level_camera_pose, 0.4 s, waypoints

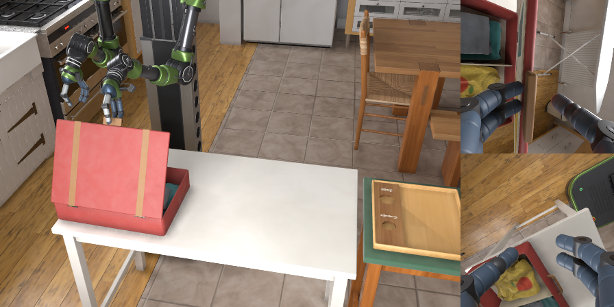R -650 949 1809, -1 100 -7, 60 7 80, 42, tips 0 -30 146, 12 29 147, -12 29 146. L -424 860 1483, 2 74 -67, -19 -65 -73, 32, tips 0 25 145, 12 -24 147, -12 -25 147. Base. Camera 1232, -1 56 83, 100 1 0
R337737702499600493560507580042t500500500i500500500m500500500 L394715621502574433481435427032t500500500i500500500m500500500 B500500500

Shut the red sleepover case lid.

R337737702498600493560507580043t500500499i500500501 L395720627502574433481435427032
